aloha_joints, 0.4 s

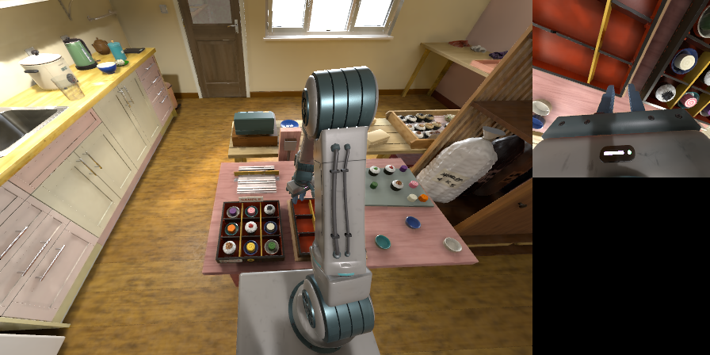R joints -8 29 -11 126 12 27 -39, 460 -15 904, -1 0 -100, -44 90 0, 24. Torso joints 561. Base. Camera 2 146 1570, 66 -4 -75, -5 -100 0
[-0.133, 0.509, -0.199, 2.193, 0.212, 0.463, -0.684, 0.22, 0.561, 0.000, 0.000, 0.000]

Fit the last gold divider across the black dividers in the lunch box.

[-0.137, 0.663, -0.053, 1.851, 0.060, 0.632, -0.946, 0.22, 0.561, 0.000, 0.000, 0.000]
